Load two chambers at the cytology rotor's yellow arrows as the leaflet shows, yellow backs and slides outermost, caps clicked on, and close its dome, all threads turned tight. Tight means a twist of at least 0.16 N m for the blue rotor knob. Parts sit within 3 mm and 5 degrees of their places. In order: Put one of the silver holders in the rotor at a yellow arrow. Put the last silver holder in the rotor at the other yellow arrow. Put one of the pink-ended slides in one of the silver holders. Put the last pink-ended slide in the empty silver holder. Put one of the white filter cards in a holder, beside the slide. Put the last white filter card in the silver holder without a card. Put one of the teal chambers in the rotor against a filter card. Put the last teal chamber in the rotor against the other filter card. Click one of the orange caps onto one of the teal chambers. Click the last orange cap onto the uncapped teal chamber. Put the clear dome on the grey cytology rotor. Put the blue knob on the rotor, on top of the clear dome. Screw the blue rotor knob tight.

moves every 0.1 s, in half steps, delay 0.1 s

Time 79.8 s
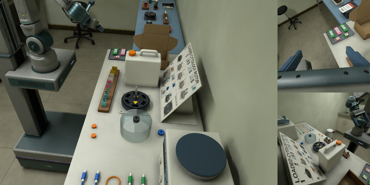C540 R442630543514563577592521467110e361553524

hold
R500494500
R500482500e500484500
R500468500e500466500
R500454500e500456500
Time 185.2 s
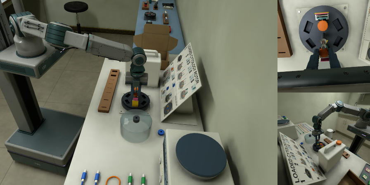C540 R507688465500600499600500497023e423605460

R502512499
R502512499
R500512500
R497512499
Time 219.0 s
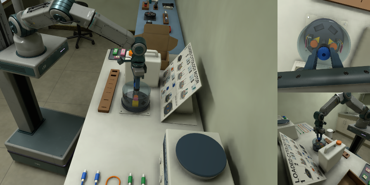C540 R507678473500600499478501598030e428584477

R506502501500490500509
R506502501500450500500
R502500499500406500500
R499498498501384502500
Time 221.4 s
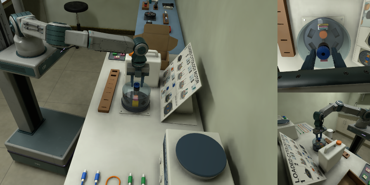C540 R508678473500600499597501524039e423605460

R500500500500380500500
R500500500500380500500
R500500500500378500500
R500500500500378500500
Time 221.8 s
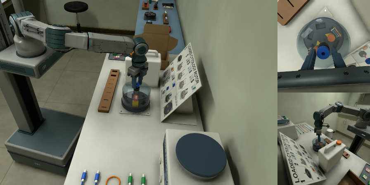C540 R508678473500600499543501590039e423608459

R500500500501386502500
R500500500500428500500
R500500500500472500500
hold
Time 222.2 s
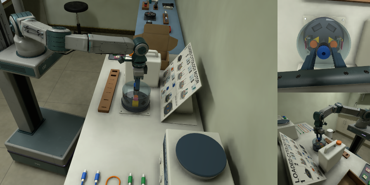C540 R508678473500600499490501600039e423609459

hold
R498500501500500500461
R497500499500508500500
R496500498500550500500e498500497
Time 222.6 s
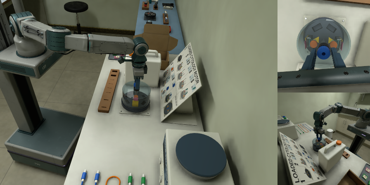C540 R508678473500600499492501600031e423609459

R497500499500594500500
R497500499500618500500
R497500499498622501500
R497500499498624501500e501488504
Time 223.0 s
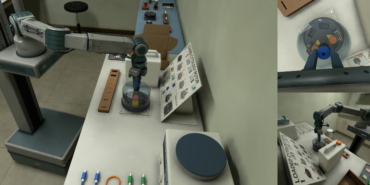C540 R508678473500600499562501578031e423607459

R498500501498624501500
R498500501498622501500
R498500501498622501500
R498500501498622501500
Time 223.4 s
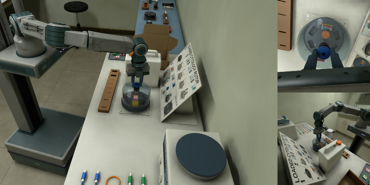C540 R508678473500600499600500501031e423604460

R498500501498622501500e502488506
R498500501500622500500
R498500501500622500500
R498500501498622501500
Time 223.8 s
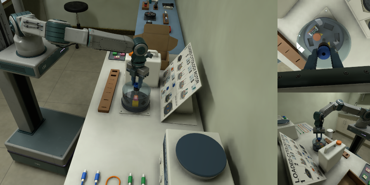C540 R508678473500600499564499423031e423601461

R500500500498620501500
R500500500500622500500
R500500500499622498500
R500500500498622501500
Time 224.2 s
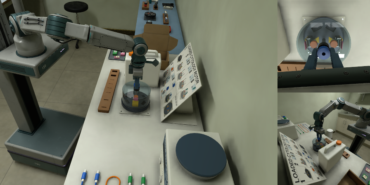C540 R508678473500600499482499402031e424596464

R500500500498622501500
R500500500498622501500
R499500498498622501500e502484513
R499500498498622501500
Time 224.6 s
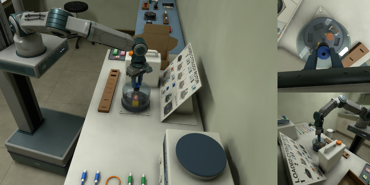C540 R508678473500600500413500451031e425592467

R499500498498622501500
R499500498498622501500
R499500498498622501500
R497500499498622501500
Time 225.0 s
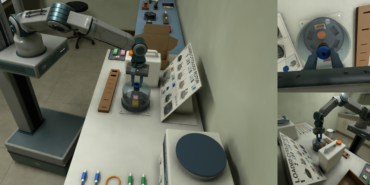C540 R508678473500600500407500537031e426588471

R497500499498620501500
R497500499498620501500
R497500499498614501500
R497500499498574501500
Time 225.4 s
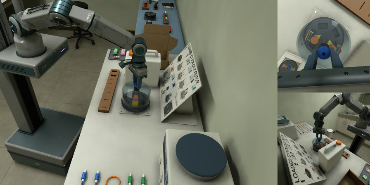C540 R508678473500600499467501594031e428584476

hold
hold
R497500499498500501500
hold
hold
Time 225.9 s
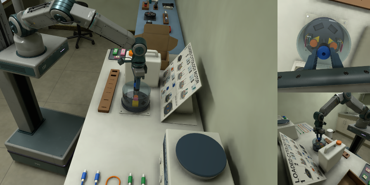C540 R508678473500600499480501598031e428584477

R494500499498498501510
R494500499498490501509
R497500499500450500500
R500500500500406500500
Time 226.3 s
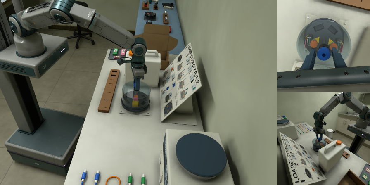C540 R507678473500600499474501596039e427584476

R499500498500384500500
R500498500500378500500
R500500500500378500500
R502500499500378500500
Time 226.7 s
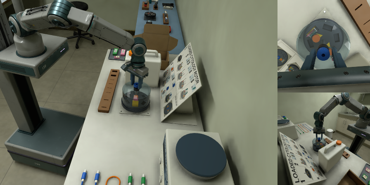C540 R507678473500600499411501545040e426588471

R500500500501380502500
R500500500500380500500e494526477
R498500501500378500500
R500500500500378500500
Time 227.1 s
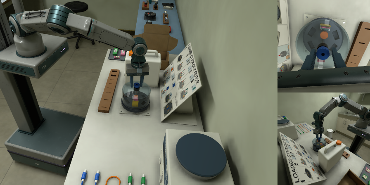C540 R507678473500600499408500461040e424593467

R500500500500378500500
R500500500500378500500
R500500500500380500500
R500500500500380500500
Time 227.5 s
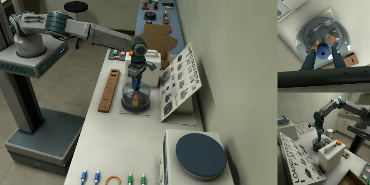C540 R507678473500600499472499404040e424597464

R500500500501378502500
R500500500501378502500
R500500500500380500500
R500500500502380499500
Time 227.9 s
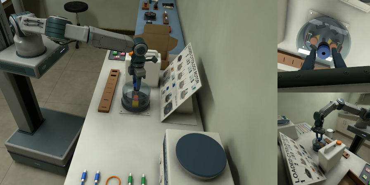C540 R508678472500600499556499417040e423600462

R498500501501378502500
R500500500501378502500
R501500502500378500500
R499500498500378500500
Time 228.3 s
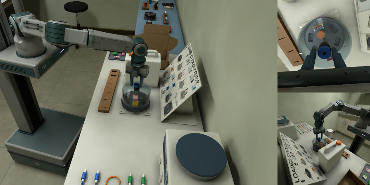C540 R507678473500600499599500490040e423604460

R499500498500378500500e498524489
R500500500501380502500
R500502500501380502500
R500500500500378500500
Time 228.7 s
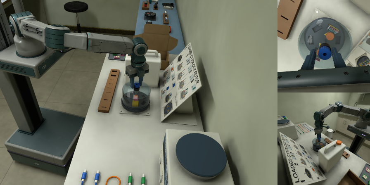C540 R507678472500600499571501570040e422608458

R500500500500378500500
R500500500500386500500
R500500500501428502500
R500500500500472500500
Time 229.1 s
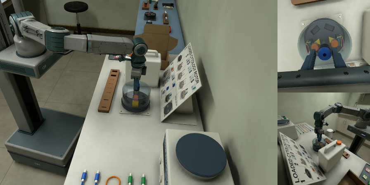C540 R507678472500600499497501600040e422609458

hold
R498500501500500500500
R500500500500500500461
R501500502
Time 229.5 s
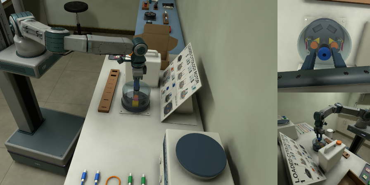C540 R507678472500600499492501600040e422609458

R504500502500508500500
R503500501500548500500
R503500501500590500500
R503500501500612500500e502494503
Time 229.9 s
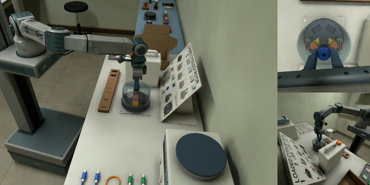C540 R507678473500600499513501599031e422608458

R503500501499618498500
R503500498499620498500
R503500498500620500500
R502500496498618501500
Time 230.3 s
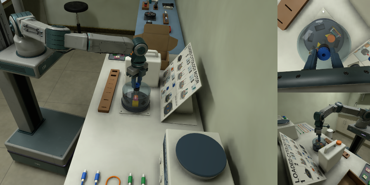C540 R508678473500600499583501556031e423606459

R501500497497618499500
R501500497497618499500e501488504
R499500496498618501500
R498500497498618501500
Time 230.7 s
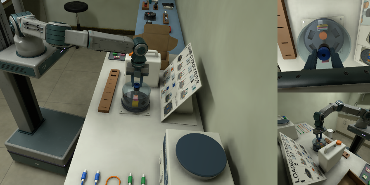C540 R508678473500600499597500476031e423604460

R498500497498618501500
R496500498498618501500
R496500498498618501500
R496500498498618501500
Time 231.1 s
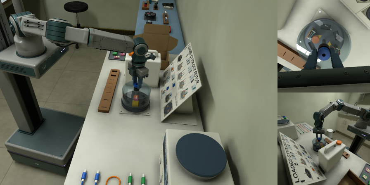C540 R508678473500600499546499411031e424600462

R494500499498618501500
R494500499498618501500e504484509
R496500501498618501500
R496500501498618501500
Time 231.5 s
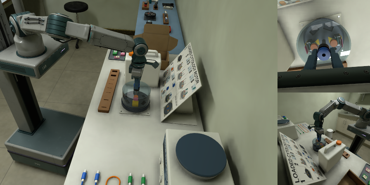C540 R508678473500600499464499407031e424596464

R496500501498618501500
R496500501498616501500
R497500502501616502500
R497500502501618502500
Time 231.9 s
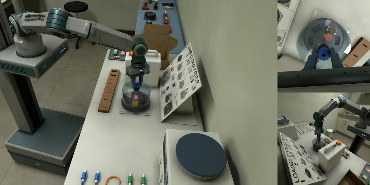C540 R508678472500600499406500465031e425592468

R497500502500618500500
R499500503498616501500
R499500503500616500500
R499500503500618500500e507486517
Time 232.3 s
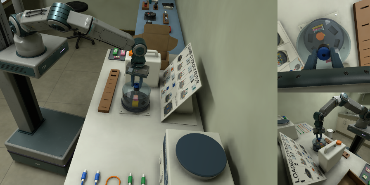C540 R508678472500600499412501547031e426588472

R501500502500612500500
R501500502500580500500
R503500501500548500500
R503500501500532500500
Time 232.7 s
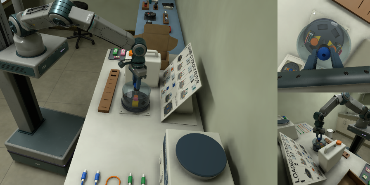C540 R507678473500600499461501592031e427586475

R503500501500526500500
R503500501500516500500
hold
hold
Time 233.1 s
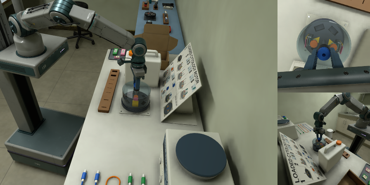C540 R507678473499600499476501597031e428585476

R504500499500500500510
R507500500500492500508
R504500499500450500500
R500500500500406500500
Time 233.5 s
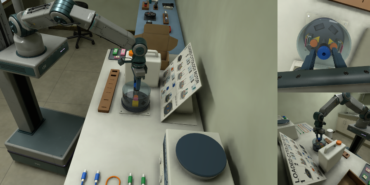C540 R508679473500600499471501596039e428586476

R499500498500384500500
R500500500500380500500
R500500500500380500500
R500500500501380502500
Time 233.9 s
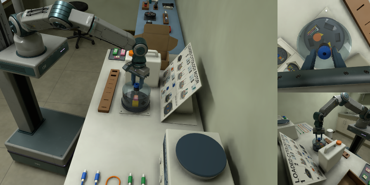C540 R508679473500600499410500543039e426589471

R500500500501380502500
R500500500500388500500
R500500500502428499500
R498500501500472500500
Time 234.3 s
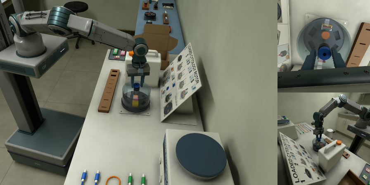C540 R508678473500600499407499464039e425593468

hold
R500498500500500500500
hold
hold
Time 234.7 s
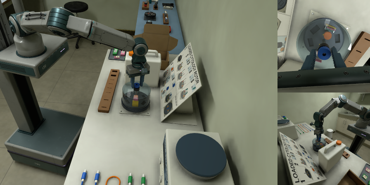C540 R508678473500600499409499459039e425593468

R500500500500500500461
R497500499500502500500
R500500500500516500500
R500500500500532500500
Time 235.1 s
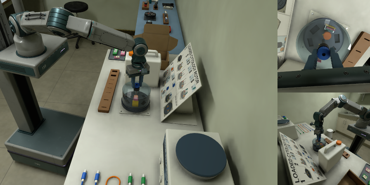C540 R508678473500600499408499461030e425593468

R500500500500538500500
R500500500500540500500
R500500500499540498500
R500500500500538500500
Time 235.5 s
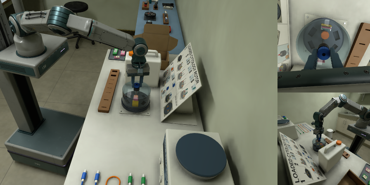C540 R508678473500600499401499487030e426591469

R500500500500538500500
R500500500499540498500
R501500502499540498500
R501500502500538500500e499498503
